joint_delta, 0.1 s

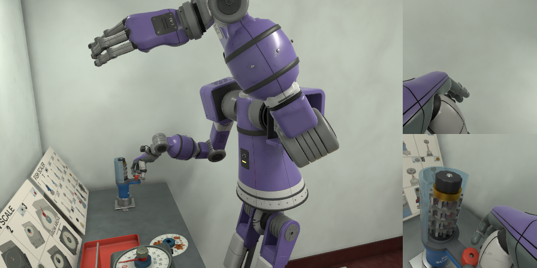R joints -6 33 16 122 4 -86 82, 345 -438 121, 30 8 -95, 26 -97 0, 20, tips 15 22 107, 17 69 108, 7 43 74, -10 41 66. L joints 97 56 -31 91 -95 77 -101, 505 248 677, 32 -86 -40, -93 -36 3, 96, tips 15 12 123, 21 -106 124, 4 -106 125, -13 -107 122. Torso joints 531. Base. Camera 629 865 648, -42 -88 -24, -90 43 -1

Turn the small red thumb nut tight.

R534498470490482483509497t503504498i500500500m500500500r500500500 L500501501502501500501500 B500500500
